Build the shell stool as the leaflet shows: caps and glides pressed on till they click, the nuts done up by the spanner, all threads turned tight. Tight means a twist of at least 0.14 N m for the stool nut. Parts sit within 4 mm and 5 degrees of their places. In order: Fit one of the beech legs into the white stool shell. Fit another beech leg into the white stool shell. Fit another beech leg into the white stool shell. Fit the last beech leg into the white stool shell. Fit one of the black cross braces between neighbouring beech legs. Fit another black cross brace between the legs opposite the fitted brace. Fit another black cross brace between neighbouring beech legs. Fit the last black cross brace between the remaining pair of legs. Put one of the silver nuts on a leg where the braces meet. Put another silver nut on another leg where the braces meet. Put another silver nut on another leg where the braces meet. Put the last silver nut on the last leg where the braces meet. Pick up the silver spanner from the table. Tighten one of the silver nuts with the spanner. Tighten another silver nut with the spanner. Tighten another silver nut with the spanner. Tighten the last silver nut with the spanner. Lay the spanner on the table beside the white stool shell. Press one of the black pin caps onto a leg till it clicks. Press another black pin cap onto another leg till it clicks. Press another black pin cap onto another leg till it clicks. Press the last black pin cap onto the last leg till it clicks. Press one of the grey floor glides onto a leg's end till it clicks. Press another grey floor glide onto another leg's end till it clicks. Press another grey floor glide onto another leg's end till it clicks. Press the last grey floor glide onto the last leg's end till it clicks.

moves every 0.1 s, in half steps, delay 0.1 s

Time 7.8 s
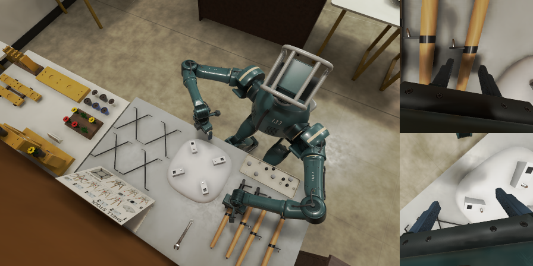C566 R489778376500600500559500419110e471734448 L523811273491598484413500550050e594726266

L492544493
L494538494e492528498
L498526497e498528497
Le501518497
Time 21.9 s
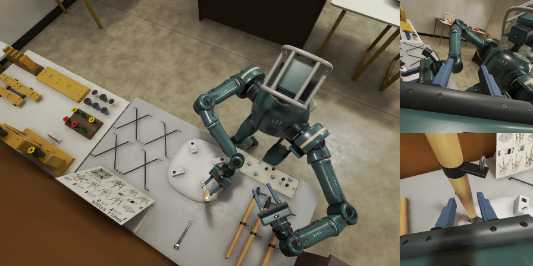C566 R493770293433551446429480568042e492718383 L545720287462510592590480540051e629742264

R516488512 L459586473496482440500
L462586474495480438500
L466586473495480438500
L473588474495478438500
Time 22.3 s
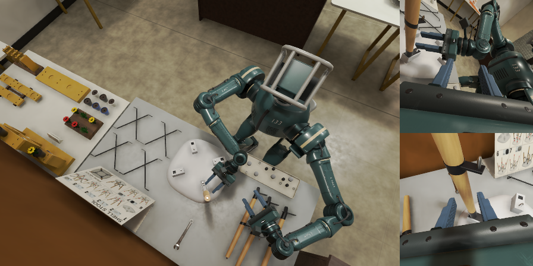C566 R495768295433551446429480568042e492717384 L536738280459532585564444552051e624742263

L478586474495478438500
L482586473495478438500e475490496
L487586473493476439500
L492584470491474440500
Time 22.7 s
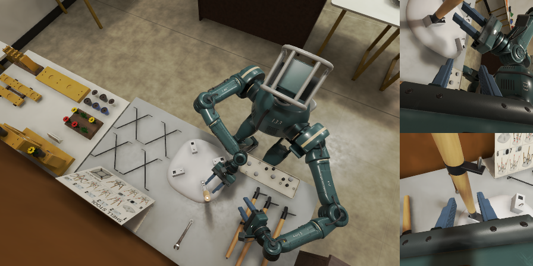C566 R495768295433551446429480568042e492716383 L532758274464554577523426563051e618740262

L496584472489474441500
L500580472489476441500
L505578472489474441500
L507576473488474442500
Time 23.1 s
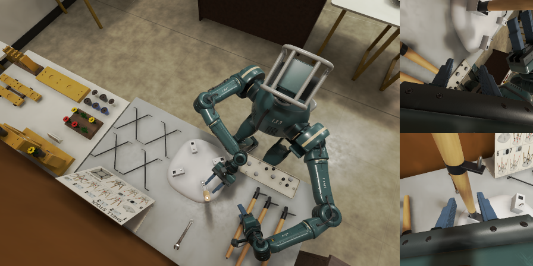C566 R495768295433551446429480568042e492717383 L532778267481574565471433568051e611740262

L512572472483474443500
L515572473483472443500
Re501500502 L517572474482470444500e459496505
L520570475479470447500
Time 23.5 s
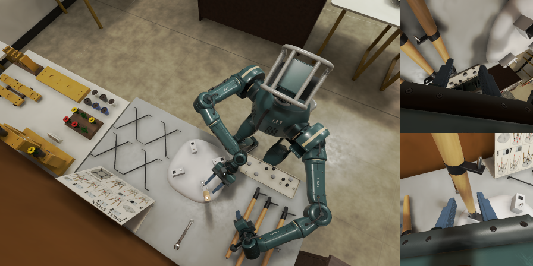C566 R495768295433551446429480568042e492717383 L534792262500584555436458565051e602740263

L519564477477472451500
L520562479479474455500
L518552483481478463500
L512538489483482475500
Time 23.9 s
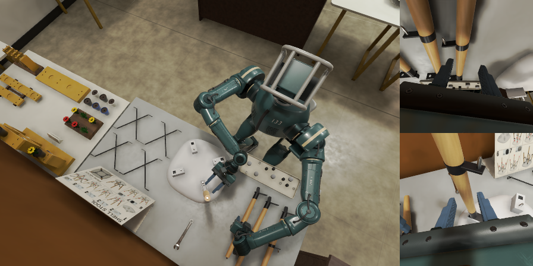C566 R495768295433551446429480568042e492716384 L538805257520588543416493553051e594742265

L507520496490490487500
L502506499
hold
hold
L503512505
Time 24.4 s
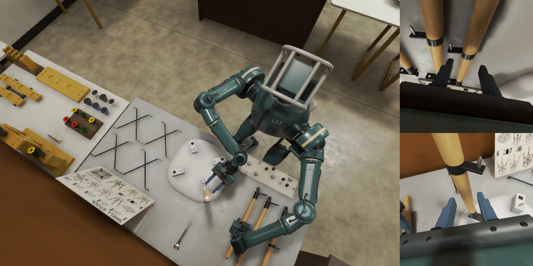C566 R495768295434551446429480568042e492717383 L539808257523589540413500550051e592742265

L507524512
L510536517498500501500
L510540517
L509534516
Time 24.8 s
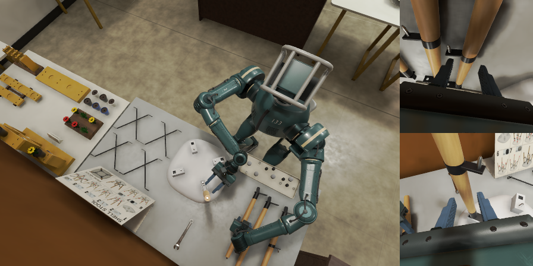C566 R495768295434551446429480568042e492717383 L541814260523589540413500550051e595745265

L506522510
L503510505
hold
hold
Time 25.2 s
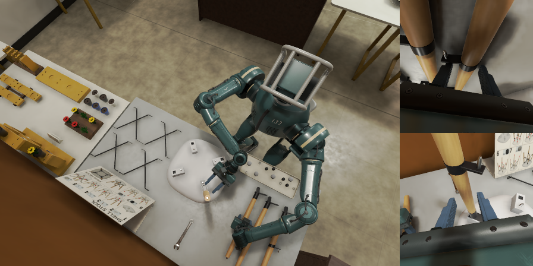C566 R495768295434551446429480568042e492717383 L542818261522589540413500550051e596746265

L500500500500500500460
L500500500500500500460
L500500500500500500460
L500500500500500500460
hold
